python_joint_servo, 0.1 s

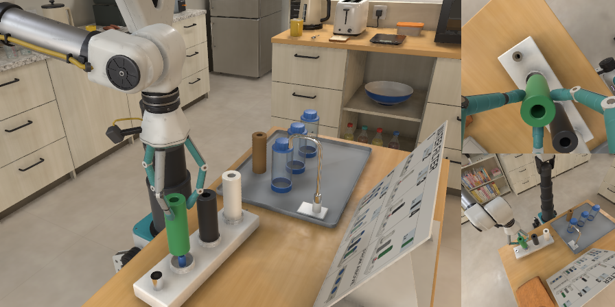R joints 66 77 -83 95 -97 75 83, 445 -434 180, -1 1 -100, -42 91 1, 37, tips 0 -25 199, 21 12 199, -22 13 199. Torso joints 486. Base. Camera 864 -852 609, -50 72 -48, 83 55 -3
arm.servo_j([1.161, 1.340, -1.443, 1.652, -1.687, 1.312, 1.454])
arm.gripper.move(0.037)
arm.move_thumb(0.000, -0.025, 0.199)
arm.move_index(0.021, 0.012, 0.199)
arm.move_middle(-0.022, 0.013, 0.199)
torso.move(0.486)
base.move(0.000, 0.000, 0.000)

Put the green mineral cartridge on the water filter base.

arm.servo_j([1.176, 1.337, -1.464, 1.645, -1.692, 1.301, 1.454])
arm.gripper.move(0.023)
arm.move_thumb(0.000, -0.017, 0.197)
arm.move_index(0.009, 0.006, 0.196)
arm.move_middle(-0.010, 0.006, 0.195)
